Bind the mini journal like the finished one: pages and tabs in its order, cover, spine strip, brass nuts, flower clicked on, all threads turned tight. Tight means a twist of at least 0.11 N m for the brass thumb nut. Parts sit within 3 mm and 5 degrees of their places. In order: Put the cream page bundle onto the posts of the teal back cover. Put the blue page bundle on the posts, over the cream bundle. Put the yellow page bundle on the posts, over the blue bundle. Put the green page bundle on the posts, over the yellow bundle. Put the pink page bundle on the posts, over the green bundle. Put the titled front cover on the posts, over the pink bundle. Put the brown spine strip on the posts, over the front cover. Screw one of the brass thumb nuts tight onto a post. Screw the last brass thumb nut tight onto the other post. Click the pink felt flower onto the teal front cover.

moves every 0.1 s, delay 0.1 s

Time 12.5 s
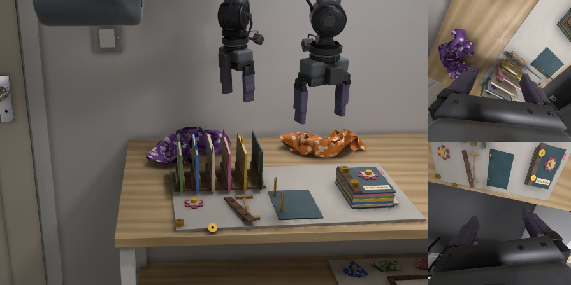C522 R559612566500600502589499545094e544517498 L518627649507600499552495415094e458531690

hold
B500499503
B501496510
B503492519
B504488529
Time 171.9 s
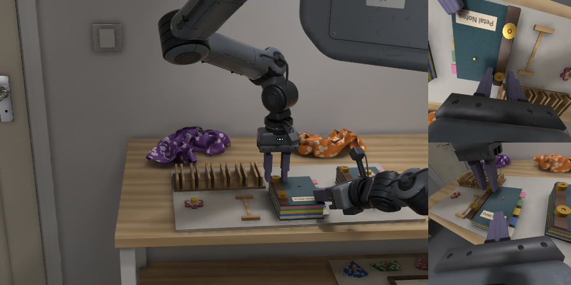C522 R563665579447541574581501558000e645589489 L541666600500600500401500483031e486567560

hold
hold
L500501499500500500500
L500501499500504500500
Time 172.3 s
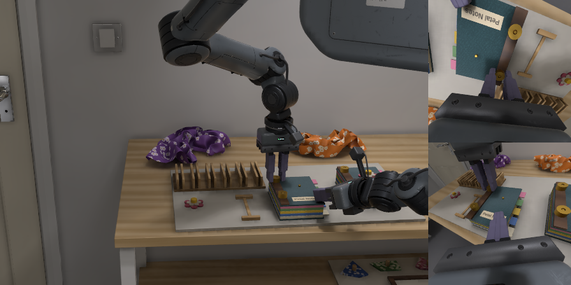C522 R563665579447541574581500558000e645589489 L541666600500600500402500479020e486568560

L500501499500525500500e500493507
L500501499500547500500
L500501499500556500500
L500501499500558500500
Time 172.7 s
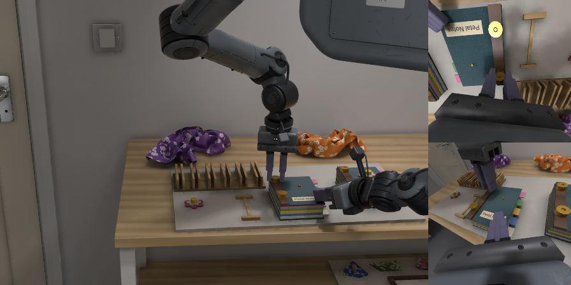C522 R563665579447541574581500558000e645589489 L541666600500600500404500526020e486565562

L500501499500558500500
L500501499500559500500
L500501499500558500500
L500500499500558500500
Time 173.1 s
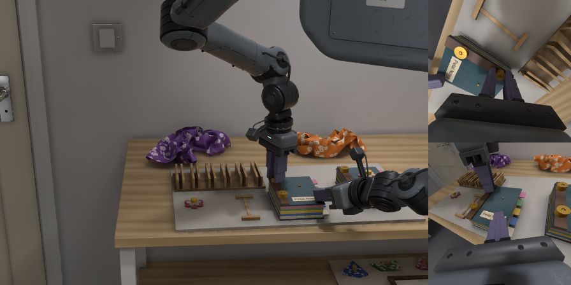C522 R563665579447541574581500558000e645589489 L541666600500600500460500591020e486561565

L500500499500558500500
L500500499500559500500e502489509
L500500499500559500500
L500500499500558500500
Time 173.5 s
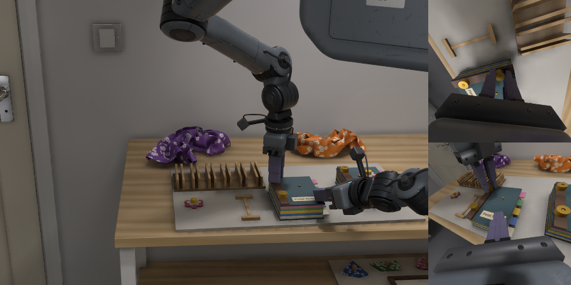C522 R563665579447541574581500558000e645589489 L541666600500600500546500589020e487557568

L500500499500558500500
L500500499500558500500
L500500499500558500500
R502506498 L500500499500559500500
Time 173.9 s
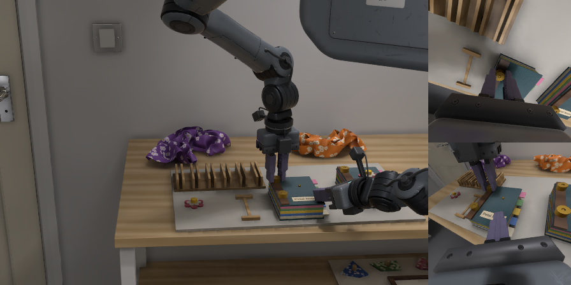C522 R563665579447541574581500558000e645589489 L541666600500600500598500522020e487554571

L500500499500559500500
L500500499500558500500
R501506498 L500500499500558500500e504490508
L500500499499558500500
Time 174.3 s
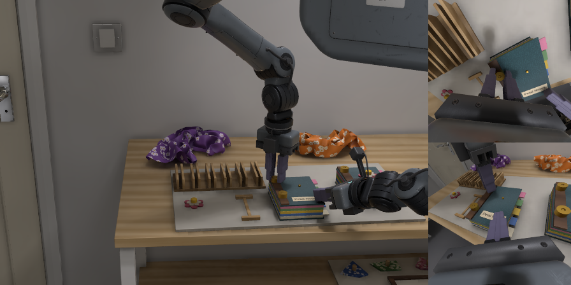C522 R563665579447541574581500558000e645589489 L541666600500600500578500438020e489551574

L500500499499559500500
L500500499500559500500
L500500499500558500500
L500500499499554500511
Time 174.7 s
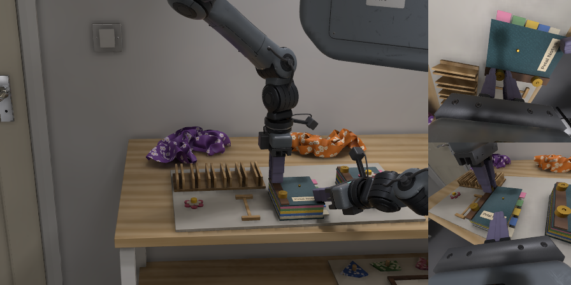C522 R563665579447541574581500558000e644589489 L541666600500600500501500400020e491547577

L500500499499534500500
L500500499500512500500
L500500499500502500500
L500500500
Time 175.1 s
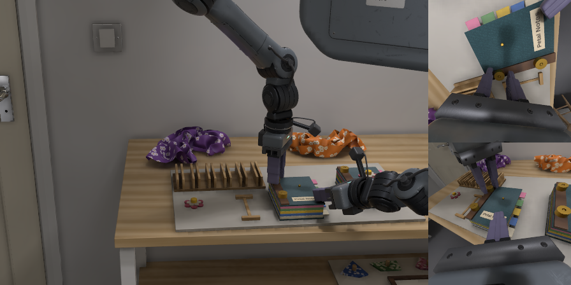C522 R563665579447541574581501558000e644589489 L541666600500600500460500408031e492545578

hold
hold
hold
L501501499500475500500
L501501499500451500500
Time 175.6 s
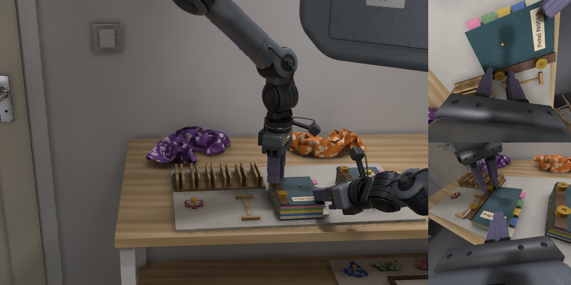C522 R563665579447541574581501558000e644589489 L541666600500600500460500408031e492545578

L500500499500443500500
L500500500501441500500
L499501499501441500500e496505495
L500501499500442500500
